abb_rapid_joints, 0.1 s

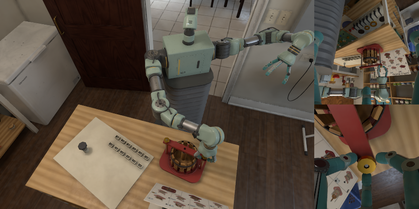R joints 91 8 -85 58 -130 116 99, 613 -45 221, 0 0 -100, -3 100 0, 36, tips 0 -26 146, 23 13 146, -22 13 146. L joints 111 107 -78 109 -99 129 22, 257 467 362, 22 -54 -82, 65 71 -29, 142, tips 0 82 147, 71 -41 147, -71 -41 147. Torso joints 494. Base. Camera 978 -332 1279, -58 8 -81, 19 98 -4
T_ROB_R: MoveAbsJ [91.0,8.3,-85.4,57.6,-130.0,115.7,99.1], vmax, fine, tool0;
T_ROB_R: g_MoveTo 35.7;
T_ROB_R: Set_thumb [0.0,-26.3,146.0];
T_ROB_R: Set_index [22.5,12.7,146.2];
T_ROB_R: Set_middle [-22.0,12.7,146.1];
T_ROB_L: MoveAbsJ [111.0,106.9,-78.2,109.4,-98.9,128.9,22.1], vmax, fine, tool0;
T_ROB_L: g_MoveTo 142.1;
T_ROB_L: Set_thumb [0.0,82.0,146.6];
T_ROB_L: Set_index [71.1,-41.0,146.5];
T_ROB_L: Set_middle [-71.1,-41.0,146.5];
Set_torso [494.4];
Set_base [0.0,0.0,0.0];

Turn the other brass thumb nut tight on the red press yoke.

T_ROB_R: MoveAbsJ [93.1,8.2,-89.6,57.4,-124.8,112.9,58.8], vmax, fine, tool0;
T_ROB_R: g_MoveTo 37.6;
T_ROB_R: Set_thumb [0.0,-26.6,146.0];
T_ROB_R: Set_index [23.0,13.0,146.2];
T_ROB_R: Set_middle [-23.7,13.1,146.1];
T_ROB_L: MoveAbsJ [111.0,106.7,-77.8,109.3,-99.0,129.3,22.1], vmax, fine, tool0;
Set_torso [492.4];
Set_base [-0.1,-0.1,0.0];
